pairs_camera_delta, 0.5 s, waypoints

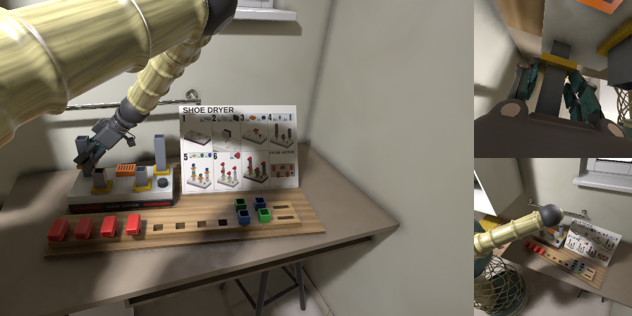R -479 -4 921, -75 62 23, 17 52 -84, 53. Camera 633, 6 -86 -51

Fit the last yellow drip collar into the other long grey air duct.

position x=-2 y=+30 z=+18 grip=+15
